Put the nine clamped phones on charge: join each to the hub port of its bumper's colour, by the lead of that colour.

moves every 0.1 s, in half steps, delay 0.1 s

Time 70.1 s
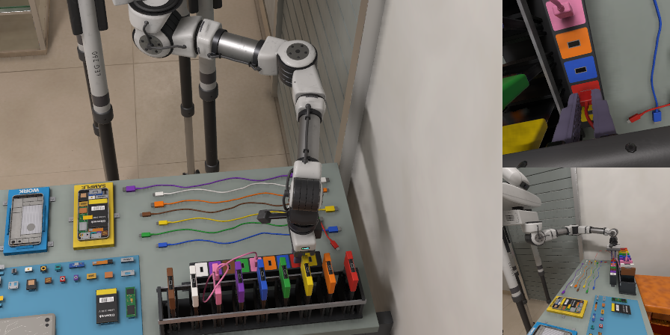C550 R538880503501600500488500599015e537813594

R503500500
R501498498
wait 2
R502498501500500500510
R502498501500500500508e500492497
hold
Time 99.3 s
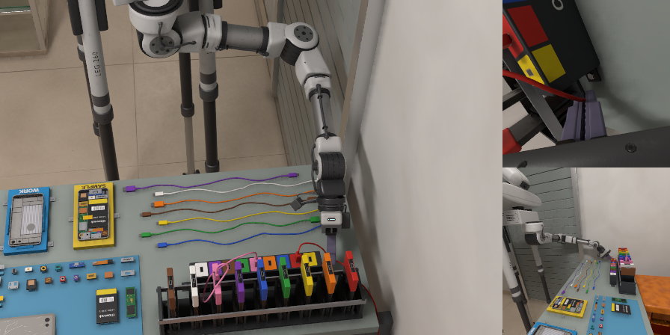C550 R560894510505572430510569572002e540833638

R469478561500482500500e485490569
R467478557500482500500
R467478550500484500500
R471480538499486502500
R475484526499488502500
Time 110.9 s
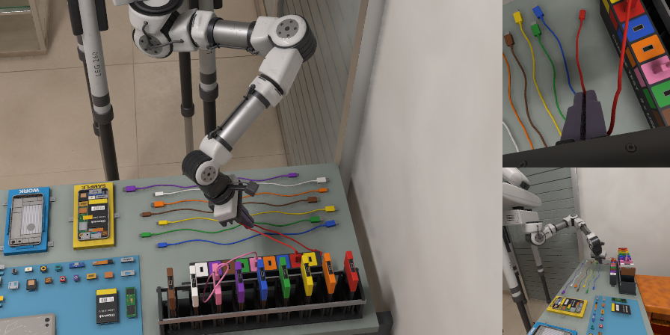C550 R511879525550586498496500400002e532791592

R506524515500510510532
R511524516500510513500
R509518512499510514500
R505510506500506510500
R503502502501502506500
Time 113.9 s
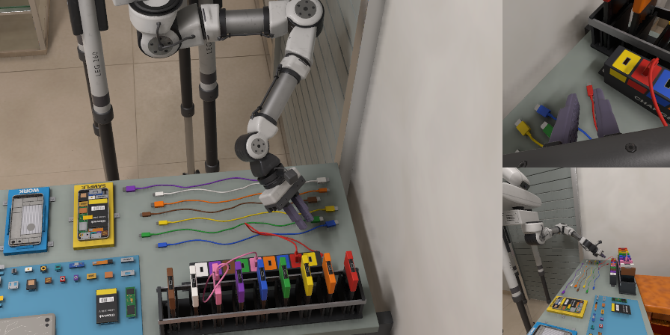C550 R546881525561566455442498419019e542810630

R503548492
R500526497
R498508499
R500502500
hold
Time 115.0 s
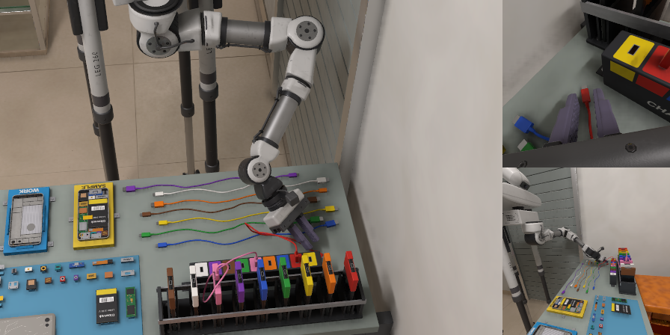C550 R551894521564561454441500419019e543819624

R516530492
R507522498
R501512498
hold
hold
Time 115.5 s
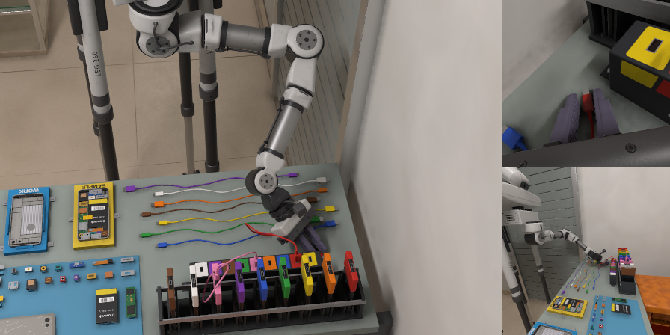C550 R555900519565561454442501419020e542823622

R500504500500500503481
hold
hold
hold
hold
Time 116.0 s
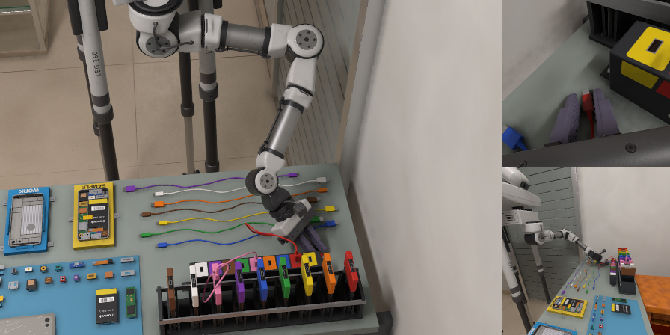C550 R555900519565562455442500418014e542823622

hold
hold
hold
R500478500495496504500
R502452504490488510500
R510436513477472520500
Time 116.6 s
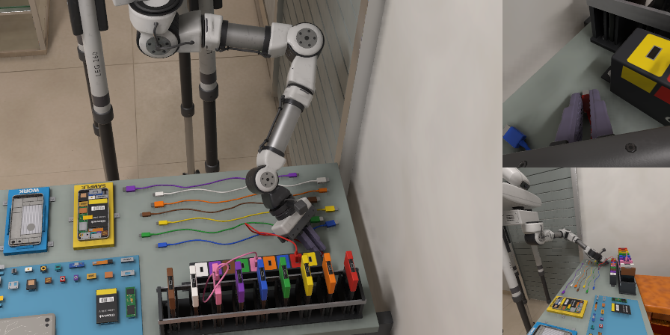C550 R555897519564562455444497417011e542823623

R517436518461454531500
R520442517454442538500
R519446514450438540500
R518446509450434540500e491550518
R516448502451432538500e493546500
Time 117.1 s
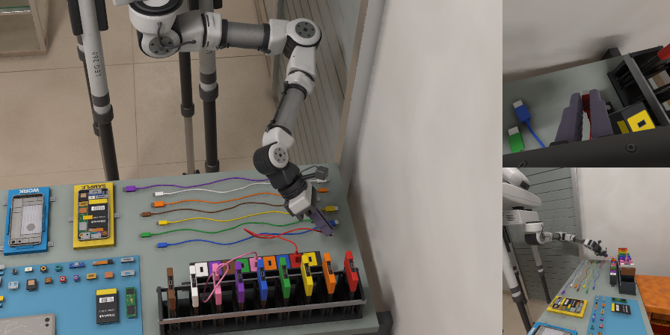C550 R560881523564566460496452412011e541829634

R512450494452432537500
R511452486453430535500
R510452477455428533500
R505452471456426532500
R504454465457426527500e492518421
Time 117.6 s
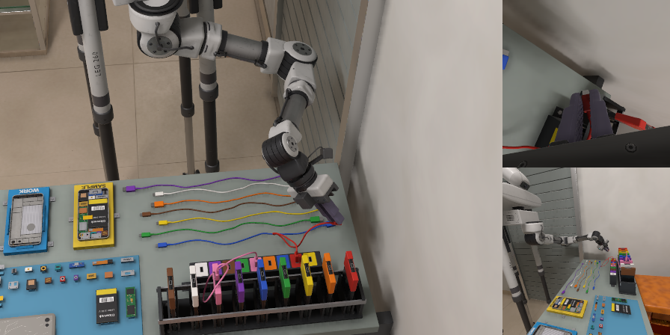C550 R562867519562573471562432461011e539841626

R505456461456424525500e490510417
R504458458458422523500e486504409
R502460454458422519500e481500406
R503464452459420514500e477494408
R505466451458420513500e473488407
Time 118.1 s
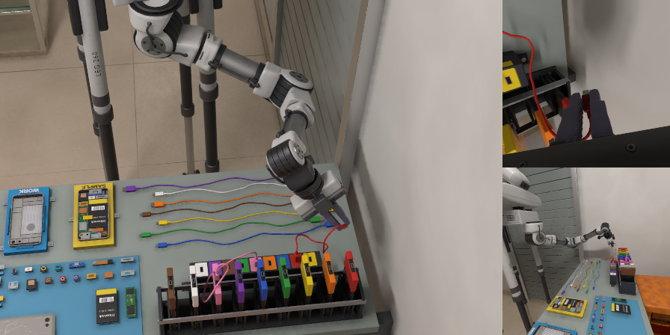C550 R563855508561578486575448541011e535844603

R507470448458420509500e469484409
R508474446458418506500e465478411
R508480443459418501500
R509486444461422498500
R509500449464430495500
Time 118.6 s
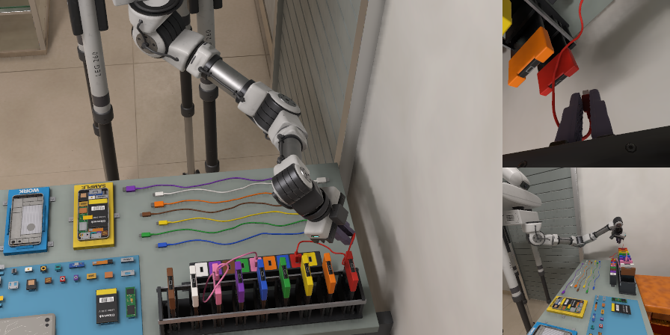C550 R564848493560580502522481596011e525839578

R509512459469444494500
R507530475482468497500
R503540490492488497500
R501528498
hold
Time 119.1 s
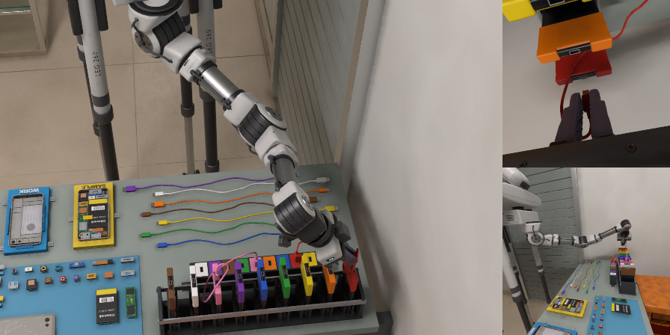C550 R565854486561579508487500599011e516838566

hold
hold
R499510502502500501500
R496518502502502501500
R497518500
R500510500
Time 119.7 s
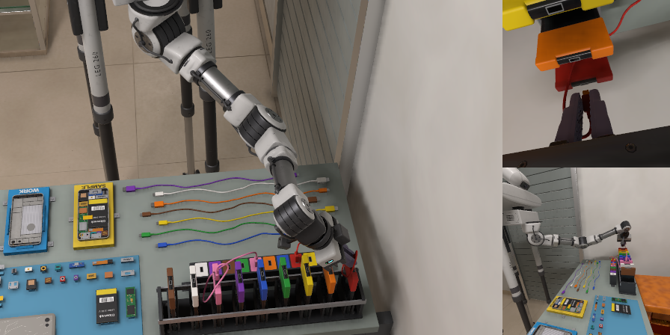C550 R565856486561579508488499599011e516840566

R500508500e503498502
R500508500
R500508500
R500512500
R500518500
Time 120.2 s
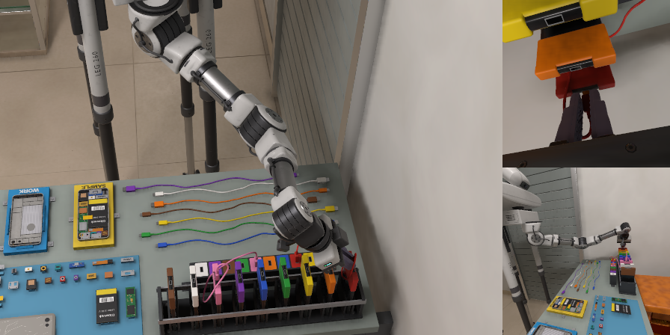C550 R565858486561579508488499599011e517840567

R500522500
R500528500
R500528500
R500530500
R500528500
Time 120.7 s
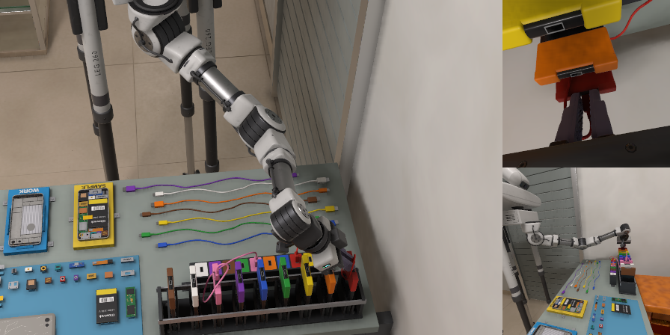C550 R565860486563577507488500599011e516842567

R500518500
R500508500
R500502500
R500498500
hold
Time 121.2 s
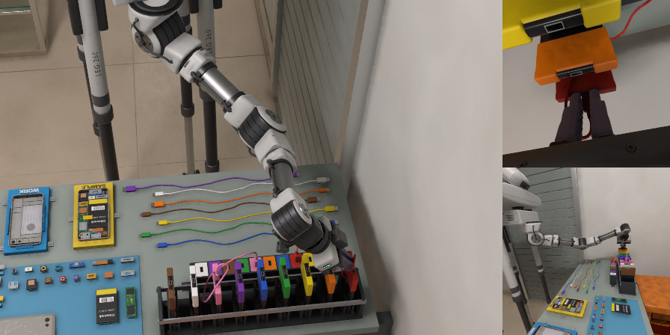C550 R565860486561579508488499599011e516841567

hold
R500498500500500500510
R500498500500500500508
hold
hold
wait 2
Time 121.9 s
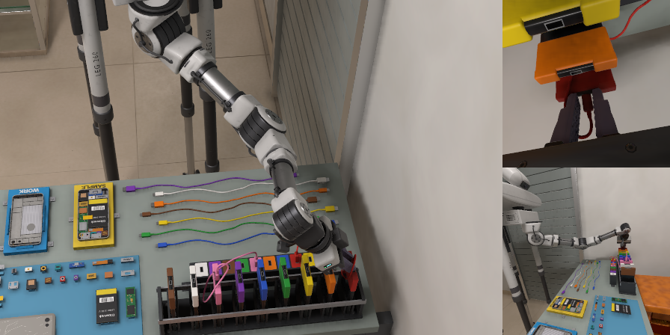C550 R565859486561579508488499599019e516841567

R496488499
R486462499
R476436502506506499500
R470418510515520496500e518458506
R473426525528538493504e548434536
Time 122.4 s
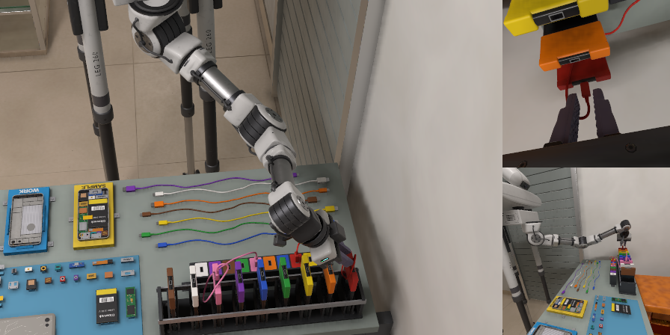C550 R562852486561579508490497599019e517838566

R485452544543556490500e565432567
R492482557556566489500e560448576
R494504561562568491500e552450574
R495520559564566491500e546428578
R494534561566562492500
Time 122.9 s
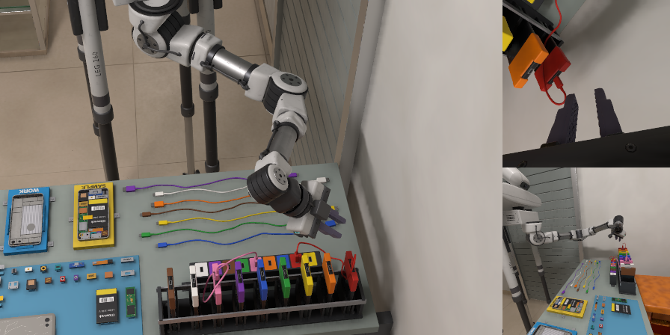C550 R558841498572569505536457583023e531823581

R496546562569558495500e518394556
R495556559570554497500e507392540
R499558562570550500500e505442534
R493564555572550504500e504482521
R495564554573548503500e502486514
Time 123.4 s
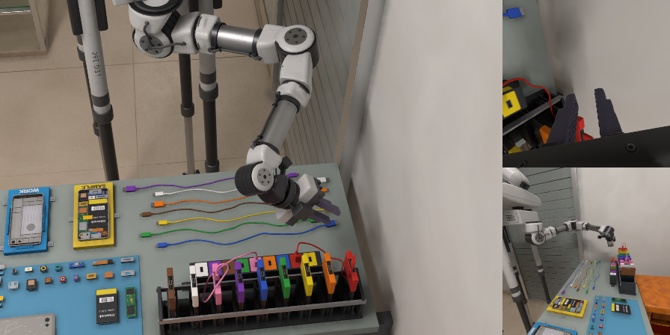C550 R557853514579561506560421513023e536801596

R493564552574546506500e499488504
R494562551575542507500e497488498
R495562549576542510500
R494564548574542511500
R494564548574540511500
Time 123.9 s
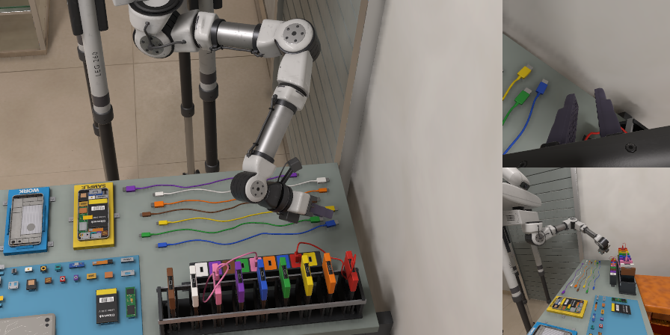C550 R556871528581557515552443436023e536798597

R495562544569536512500
R495560536560530513500
R496556525544522508500
R498552513524510505500
R498538506509504502500
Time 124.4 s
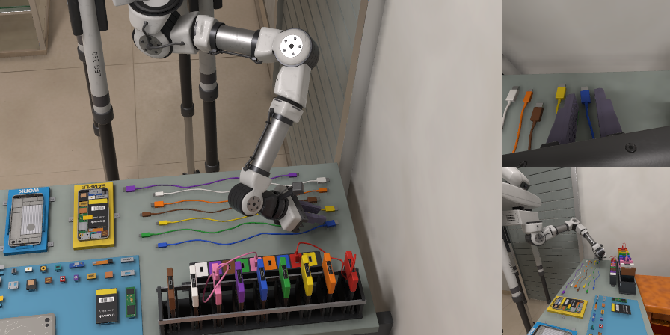C550 R555887539582553523530496405023e535802592

R500516503
R500504500
hold
hold
R510504503
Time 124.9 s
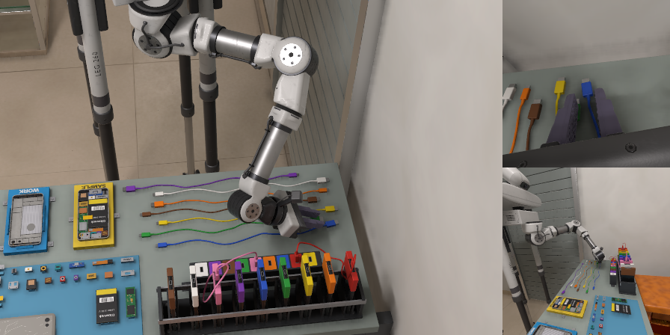C550 R555892539582552524528500404023e535805590

R524508505
R531514509500498500500
R533518510
R525522507
R516522505499500502500
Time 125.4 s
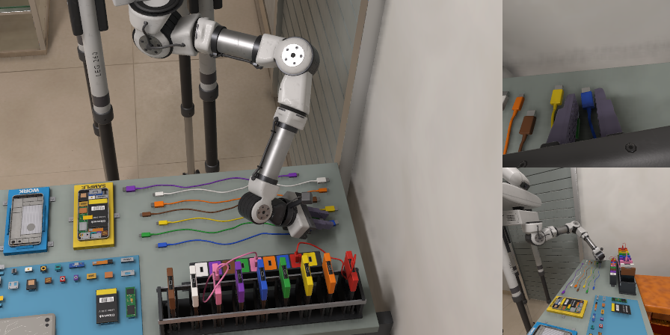C550 R562896541582552525529500404023e536807593

R508520503
R503516502
hold
R500508500
R500508500502500501477
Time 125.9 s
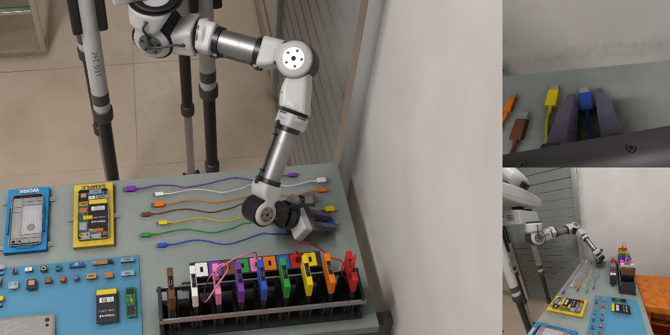C550 R564899542582553524529499404023e536810593

hold
hold
hold
hold
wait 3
R499478504
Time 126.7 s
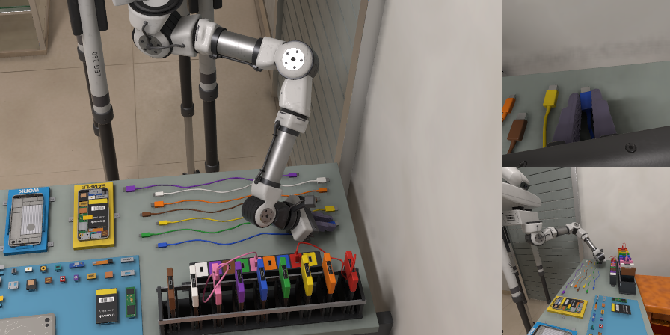C550 R564899541582552524529499404015e536810593

R500444503
R503408500
R499390502499500502500e495422529
R492384501496500509500e493412542
R482388504490500520500e495420564
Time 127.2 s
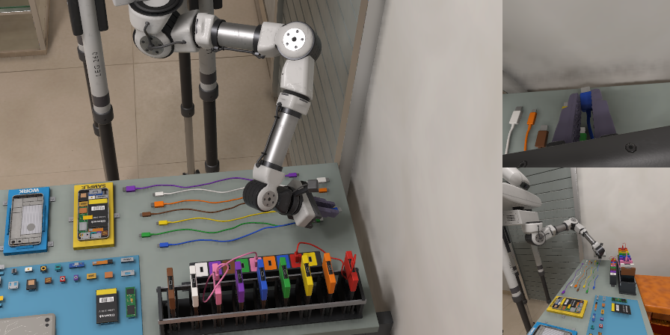C550 R564881542581554524529500404015e536797598

R468410509483502535500e506458595
R457434510478502549500e513488612
R451456508476504555500e518528609
R446466505477506558500e516544595
R443476499478506559500e510544576
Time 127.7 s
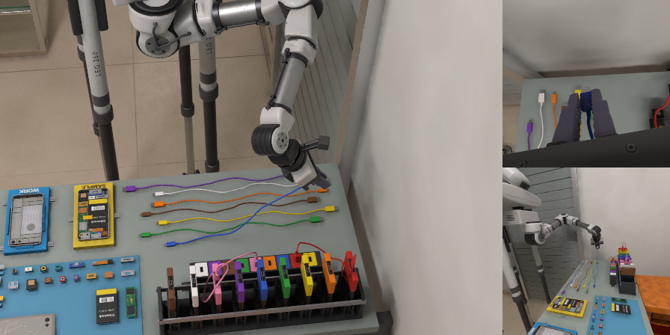C550 R554859544557581512527495404015e538788623

R440480490480508560500e507544553
R440486477480510560500e509554532
R445490463480510560500e510560510
R457500445481512558500
R468506426482514557500
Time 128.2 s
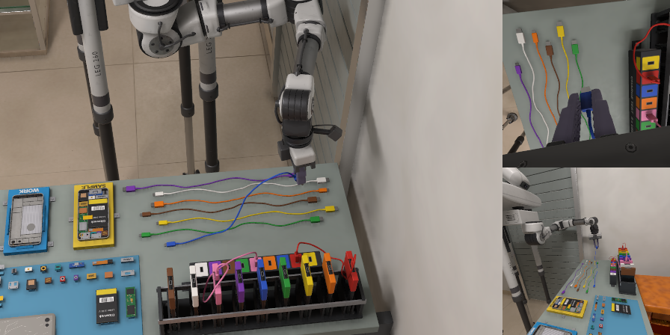C550 R538854540505600492523491403015e541801635

R478516410484514551500
R486524396485514544500e502562411
R490534390485514536500e494556402
R494544395487512530500e485556404
R495562424490508520500e484552428
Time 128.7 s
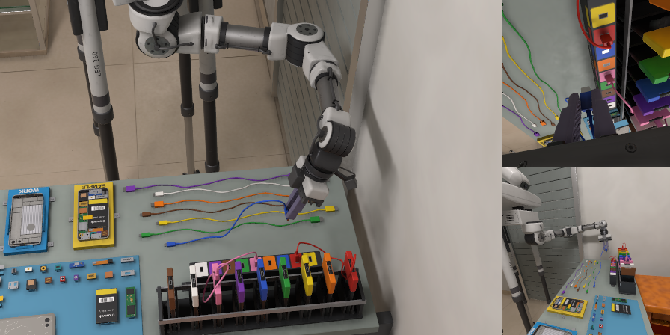C550 R532859515459589482515487402015e542820615

R498574453494504511500e485546456
R500570480e490540480
R501556496e495528494
R502530501e499512502
R502508501
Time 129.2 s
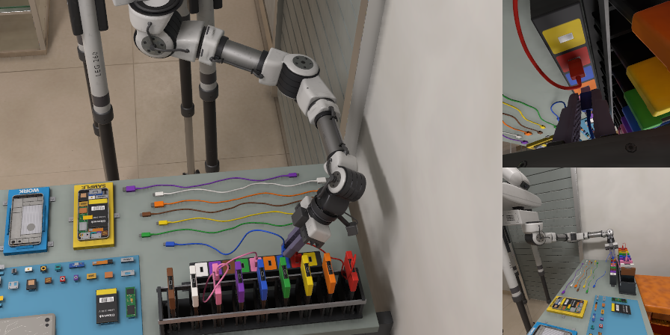C550 R531876503449583480512484402015e538832603

hold
hold
hold
hold
hold
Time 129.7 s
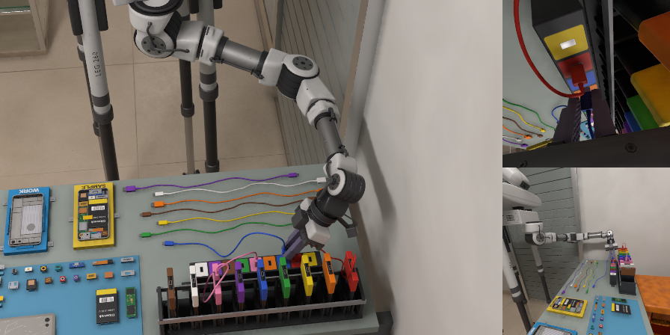C550 R531877503449584480512484402015e538832603

hold
R499504502
R500508503497498500500
R502510501
R500510500
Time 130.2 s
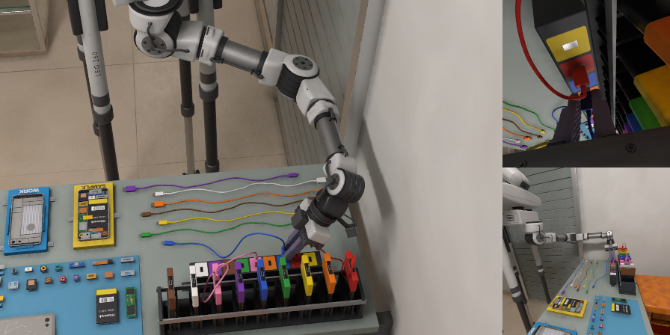C550 R531878504449583478513483402015e539833604

R500510500
R500510500
R500510500
R501512498
R501514498
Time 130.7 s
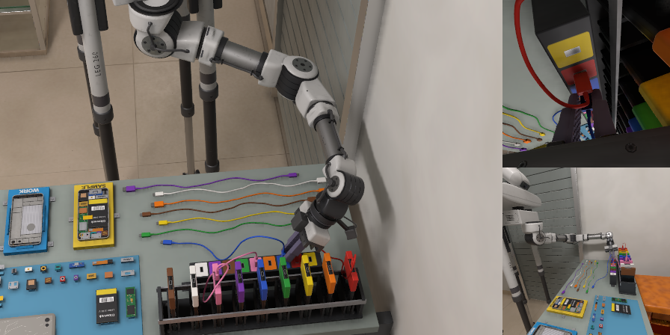C550 R531881504449583478513482402015e538834604

R500516500
hold
R500514500
hold
hold
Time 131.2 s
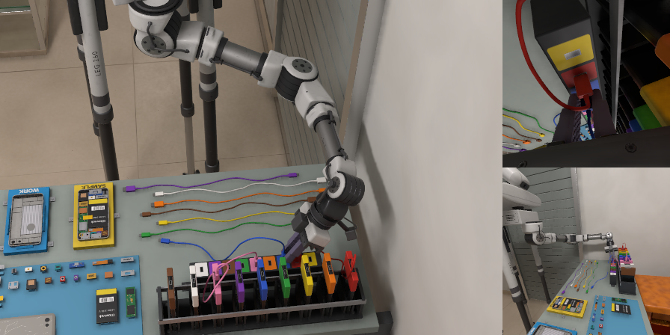C550 R531881504449583477513482403015e538835604

hold
hold
hold
hold
hold
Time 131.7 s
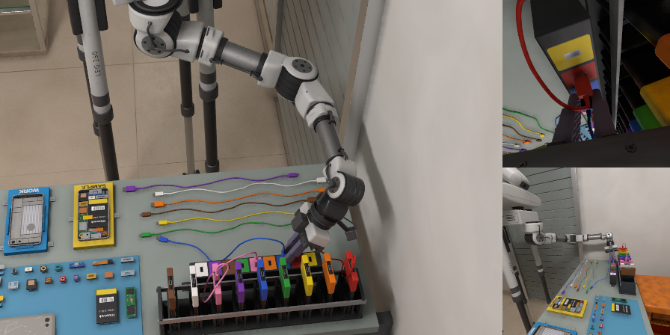C550 R531881504449583478513482403015e538835604

R500508500
R500502500504500498510
R500502500504500498508
R500502500501500498500
hold
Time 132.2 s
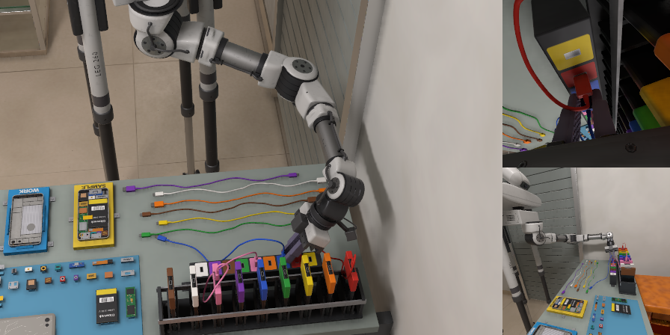C550 R531881504449583479513483402015e538835604

hold
hold
R500498500500500497500
R497498500501498486500
R497498500505496471500e509466512
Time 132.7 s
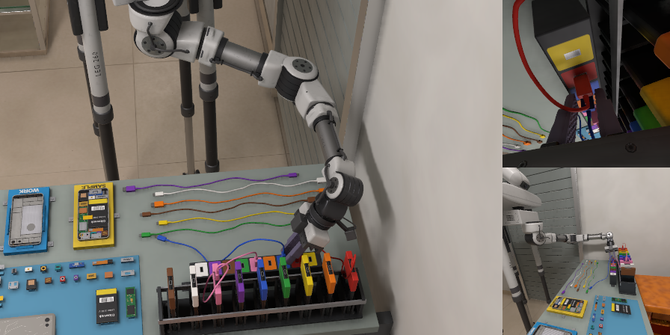C550 R532881504451585478513482402023e538835604

R498496499508494466500
R498496499509494464500
R498498499513496467500
R498498499516496469500e498450476
R497498498516496472500
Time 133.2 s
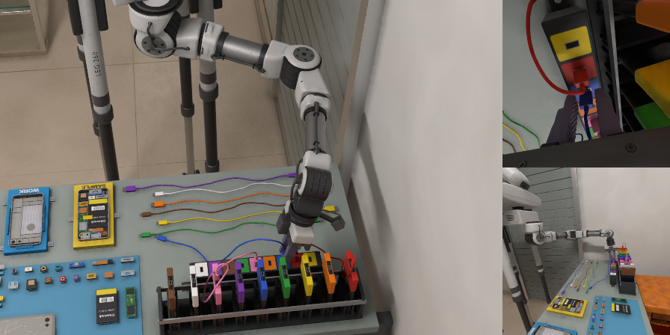C550 R531880503481597485512487402023e540825604

R497496498518498476500
R498498499519500482500
R501500498516500485500
R500500497509500492500
hold
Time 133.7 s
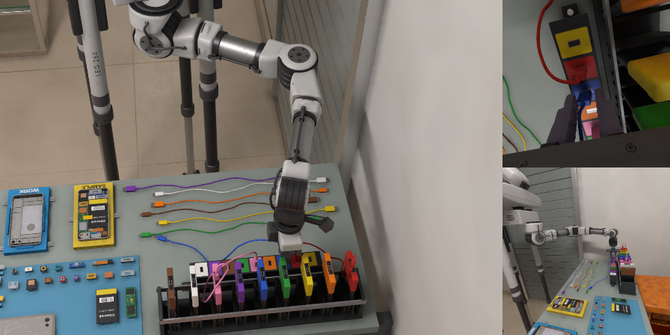C550 R531880503500600499512500401023e537815594

R500500500
R500500500500500500477
hold
hold
hold
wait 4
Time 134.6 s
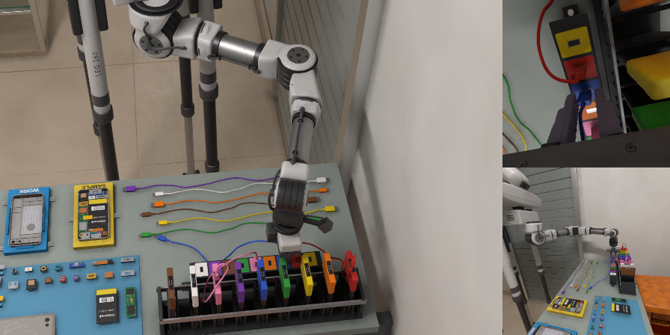C550 R530880503500600500512500401016e537815593

hold
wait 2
R500504500
R500508500
R500512500
R500518500
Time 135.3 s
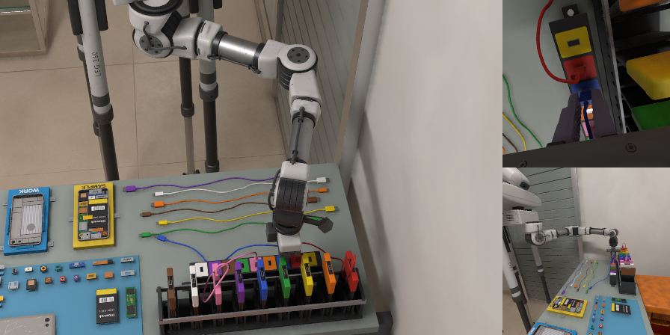C550 R530880503500600499512499401015e537815593

R500526500
R499532502
R499528502
R499524502
R499514502
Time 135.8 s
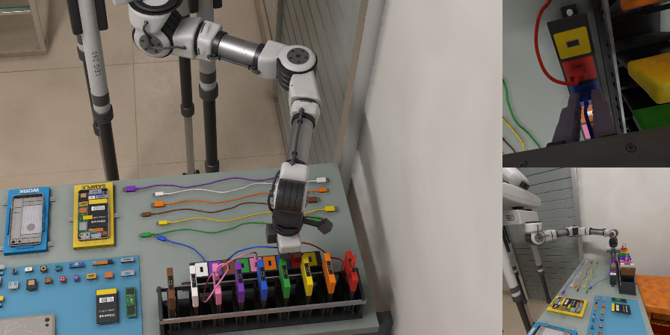C550 R531881503501600499512499401015e537816593

R499504502
R499500502
R499498502
Re500492497
hold
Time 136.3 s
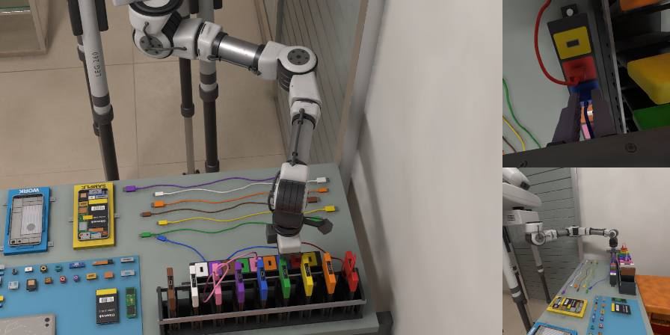C550 R531881503501600500512499401015e537816593

R499496502
hold
R499496502502500501510
R499496502502500501508
hold
hold
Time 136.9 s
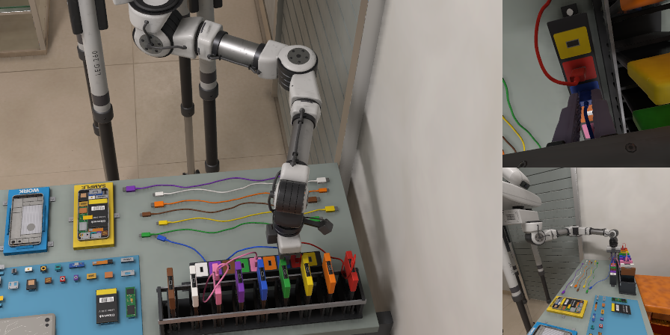C550 R531881503500600500512500401015e537815593

hold
hold
R503498500
R510474500
R518446503
